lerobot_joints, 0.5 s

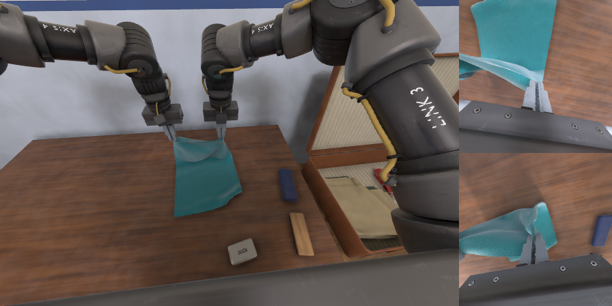R joints 120 -3 -123 80 -59 35 -5, 563 -20 328, 0 2 -100, 0 -100 -2, 4. L joints 120 16 -122 92 -65 28 -16, 561 158 328, 0 -2 -100, 1 100 -2, 4. Torso joints 678. Base. Head -6 49. Camera 128 -8 711, 66 -7 -75, -10 -100 0
{"right_j1.pos": 119.8, "right_j2.pos": -3.3, "right_j3.pos": -123.0, "right_j4.pos": 79.9, "right_j5.pos": -59.1, "right_j6.pos": 35.0, "right_j7.pos": -5.2, "right_grip.pos": 4, "left_j1.pos": 119.9, "left_j2.pos": 16.0, "left_j3.pos": -121.6, "left_j4.pos": 92.4, "left_j5.pos": -65.1, "left_j6.pos": 28.0, "left_j7.pos": -15.6, "left_grip.pos": 3, "t1.pos": 678.3, "forward.pos": 0.0, "left.pos": 0.0, "turn_left.pos": 0.0, "pan.pos": -5.7, "tilt.pos": 48.8}

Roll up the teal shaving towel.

{"right_j1.pos": 120.0, "right_j2.pos": -2.4, "right_j3.pos": -122.0, "right_j4.pos": 82.4, "right_j5.pos": -59.2, "right_j6.pos": 33.8, "right_j7.pos": -3.9, "right_grip.pos": 1, "left_j1.pos": 120.0, "left_j2.pos": 16.7, "left_j3.pos": -120.9, "left_j4.pos": 94.7, "left_j5.pos": -65.1, "left_j6.pos": 27.1, "left_j7.pos": -14.2, "left_grip.pos": 1, "t1.pos": 678.3, "forward.pos": 6.6, "left.pos": 0.0, "turn_left.pos": -0.1, "pan.pos": -5.7, "tilt.pos": 48.8}
